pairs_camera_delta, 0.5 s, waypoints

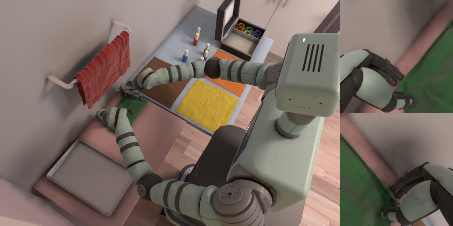R -209 -86 1133, -14 49 86, -93 -37 6, 28, tips 13 20 105, 19 60 106, 3 61 106. L -291 38 1050, -14 48 87, 79 58 -20, 27, tips 13 -19 105, 18 -59 106, 2 -60 106. Base. Camera 969, 11 -50 -86

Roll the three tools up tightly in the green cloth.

R: position x=-1 y=-6 z=-8 rotation rx=-0.4 ry=+0.5 rz=-0.4 grip=+19 thumb thumb_x=+0 thumb_y=-11 thumb_z=+0 index index_x=-1 index_y=+10 index_z=-1 middle middle_x=+1 middle_y=+8 middle_z=-1 | L: position x=-1 y=-7 z=-8 rotation rx=-0.4 ry=+0.5 rz=-0.3 grip=+20 thumb thumb_x=+0 thumb_y=+10 thumb_z=-1 index index_x=-1 index_y=-10 index_z=-1 middle middle_x=+1 middle_y=-9 middle_z=-1 | base forward=+0 left=+0 turn_left=+0.0
